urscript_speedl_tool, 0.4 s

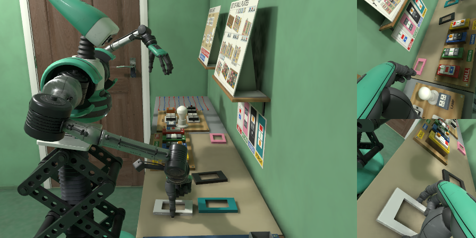R -15 532 867, 0 100 0, 4 0 100, 45, tips 15 4 124, 15 85 125, 7 44 71, -10 40 62, -21 39 56. L -102 244 1636, 2 100 1, -73 1 68, 96, tips 15 12 123, 21 -106 124, 4 -106 125, -13 -107 122, -28 -104 102. Base. Camera 546, 0 29 96, 100 0 0

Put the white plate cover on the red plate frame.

speedl(in_tool([0.000, 0.001, -0.011, 0.00, 0.00, 0.00]), a=5) # right
rq_move(174) # right
set_thumb([0.000, 0.000, 0.000]) # right
set_index([0.000, 0.000, 0.000]) # right
set_middle([0.000, 0.000, -0.010]) # right
set_ring([0.000, 0.002, -0.007]) # right
set_little([-0.002, 0.003, -0.005]) # right
speedl(in_tool([0.000, 0.000, 0.000, 0.00, 0.00, 0.00]), a=5) # left
rq_move(0) # left
set_thumb([0.000, 0.000, 0.000]) # left
set_index([0.000, 0.000, 0.000]) # left
set_middle([0.000, 0.000, 0.000]) # left
set_ring([0.000, 0.000, 0.000]) # left
set_little([0.000, 0.000, 0.000]) # left
set_base([0.000, 0.000, 0.000])
